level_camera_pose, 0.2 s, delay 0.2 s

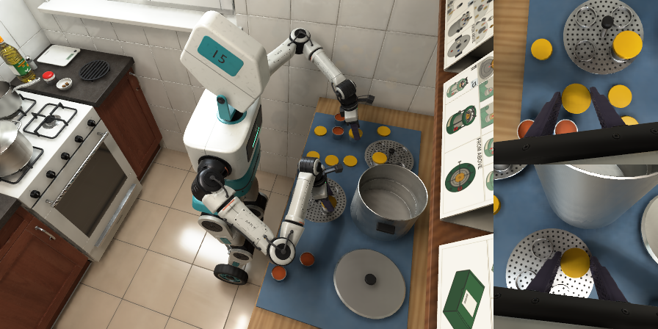R 231 1189 656, 37 93 -2, -7 1 -100, 58. L 397 1180 999, 32 95 -4, -15 1 -99, 58. Base. Camera 1273, -7 81 58, 100 8 0
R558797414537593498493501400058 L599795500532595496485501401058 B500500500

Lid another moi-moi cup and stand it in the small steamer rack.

R558798414537593498493501400048 L600795499532595495485500401048
